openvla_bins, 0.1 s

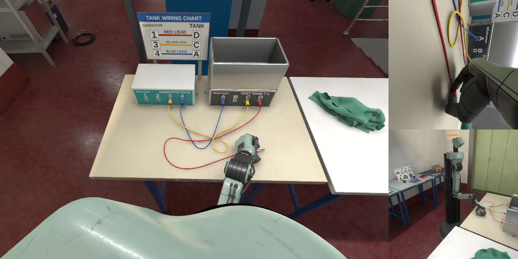R 267 96 835, 74 22 63, -24 -80 56, 4, tips 22 40 129, 24 72 131, 8 53 89, -13 48 80. Base. Head 39 55. Camera 742, 0 -58 -81

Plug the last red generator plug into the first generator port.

128 128 128 128 128 128 0 129 131 126 128 126 126 128 128 128 128 128 128 128 128 128 128 128
